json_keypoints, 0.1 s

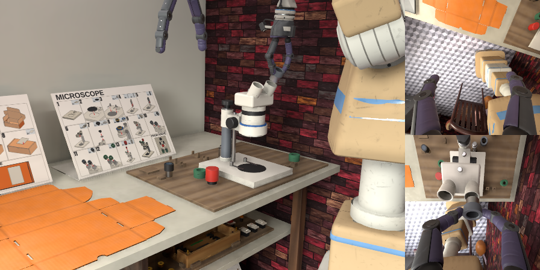R 342 -269 355, 7 -3 -100, -35 -94 0, 31, tips 0 -24 146, 0 24 146. L 350 291 438, 0 0 -100, 0 -100 0, 126, tips 0 75 146, 0 -74 147. Base. Camera -30 933 452, 45 -86 -24, -88 -47 1
{"right": {"points": [333.5, -265.6, 475.0, 351.2, -245.0, 355.4, 333.3, -292.5, 355.3], "thumb": [0.0, -23.7, 145.7], "index": [0.0, 23.6, 146.3]}, "left": {"points": [350.2, 290.7, 558.2, 350.1, 217.7, 438.1, 350.1, 363.8, 438.2], "thumb": [0.0, 74.6, 146.0], "index": [0.0, -74.1, 146.5]}, "base": [0.0, 0.0, 0.000]}

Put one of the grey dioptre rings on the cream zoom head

{"right": {"points": [335.4, -264.5, 472.7, 349.9, -251.1, 353.0, 337.3, -284.6, 353.1], "thumb": [0.0, -7.0, 139.9], "index": [0.0, 0.1, 137.6]}, "left": {"points": [350.6, 290.6, 558.0, 350.3, 217.6, 438.0, 350.3, 363.7, 438.1]}, "base": [-0.1, 0.1, 0.000]}
